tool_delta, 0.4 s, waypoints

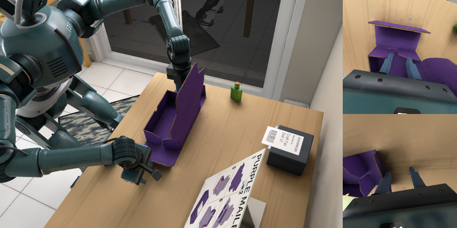R -155 821 487, 11 96 26, -37 28 -88, 50. L -15 783 799, 4 100 -8, 89 -7 -46, 36. Base. Camera 852, -7 74 66, 100 9 0

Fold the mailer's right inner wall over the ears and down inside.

R502451484498500500501 L503500514502500500501 B500500500
